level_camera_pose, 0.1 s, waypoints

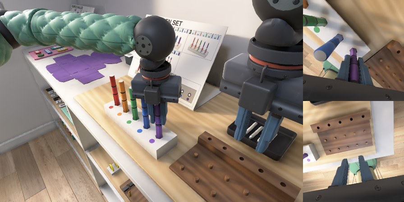R 145 225 211, 0 100 0, 65 0 -76, 24. L -2 319 382, 0 100 0, 96 0 -29, 17. Camera 435, -4 56 83, 100 6 0
R536556303500600500565500424024 L499580346500600500596500471017

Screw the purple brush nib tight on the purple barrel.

R536556303500600501565500424024 L500580346500600500556500417011
